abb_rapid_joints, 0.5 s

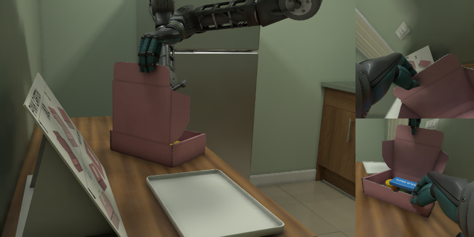R joints -30 45 -57 89 29 28 3, 65 -115 60, 4 52 -85, 80 50 34, 0, tips 16 41 125, 21 56 125, 4 53 126, -13 51 123. L joints -44 7 -59 114 85 85 -86, 158 41 268, 34 21 -92, -78 -47 -40, 2, tips 15 -36 125, 21 -53 126, 4 -53 126, -12 -53 122. Torso joints 635. Base. Camera 457 1029 365, -36 -90 -23, -93 37 2
T_ROB_R: MoveAbsJ [-29.5,44.9,-56.9,88.5,28.8,28.1,3.1], vmax, fine, tool0;
T_ROB_R: g_MoveTo 0.0;
T_ROB_R: Set_thumb [15.5,40.6,124.6];
T_ROB_R: Set_index [21.1,55.7,125.3];
T_ROB_R: Set_middle [3.9,52.8,126.1];
T_ROB_R: Set_ring [-13.0,51.3,122.6];
T_ROB_L: MoveAbsJ [-44.5,7.1,-59.4,114.5,85.0,85.2,-86.2], vmax, fine, tool0;
T_ROB_L: g_MoveTo 1.5;
T_ROB_L: Set_thumb [15.0,-36.4,124.9];
T_ROB_L: Set_index [21.0,-53.1,125.7];
T_ROB_L: Set_middle [3.7,-52.7,125.8];
T_ROB_L: Set_ring [-12.5,-53.5,122.4];
Set_torso [635.3];
Set_base [0.0,0.0,0.0];

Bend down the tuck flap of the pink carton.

T_ROB_R: Set_thumb [20.5,74.6,104.6];
T_ROB_R: Set_index [19.1,35.7,115.3];
T_ROB_R: Set_middle [4.5,39.5,119.5];
T_ROB_R: Set_ring [-11.7,45.0,119.0];
T_ROB_L: MoveAbsJ [-43.6,7.1,-60.4,111.0,80.8,86.9,-83.1], vmax, fine, tool0;
T_ROB_L: g_MoveTo 0.3;
T_ROB_L: Set_thumb [20.1,-72.6,105.9];
T_ROB_L: Set_index [19.6,-33.3,114.5];
T_ROB_L: Set_middle [4.5,-41.8,118.9];
T_ROB_L: Set_ring [-11.6,-46.8,119.3];
Set_base [0.0,-0.1,0.0];
